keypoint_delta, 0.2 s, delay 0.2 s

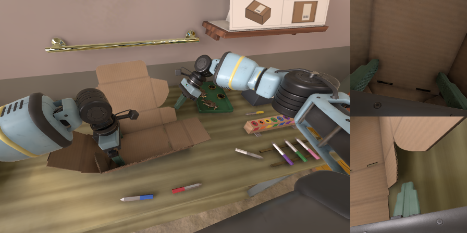R 9 391 445, -55 79 -26, -32 9 94, 0. L -203 417 239, 0 100 0, 33 0 -94, 105. Base. Head -17 46. Camera 432, 0 72 70, 100 0 0

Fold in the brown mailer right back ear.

R479513459499502503496501512 L500515500502501496499500505 B500500500
